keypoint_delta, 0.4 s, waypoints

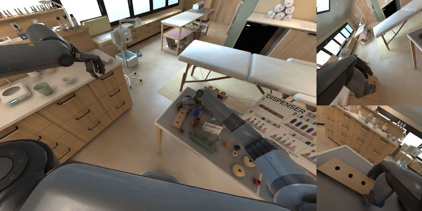R 187 646 444, -7 99 -13, -85 0 53, 52, tips 16 13 123, 27 80 125, 6 82 125, -15 73 121. L -306 335 460, 0 100 0, -24 0 -97, 26, tips 16 -25 124, 25 -68 125, 6 -68 125, -15 -69 121. Base. Camera 1524, 0 79 61, 100 0 0

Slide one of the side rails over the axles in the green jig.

R489453494486499506514499495t504526495i499483497m500488498r500500500 L501500500500500505498500496t500499500i500501500m500500500r500500500 B500500500
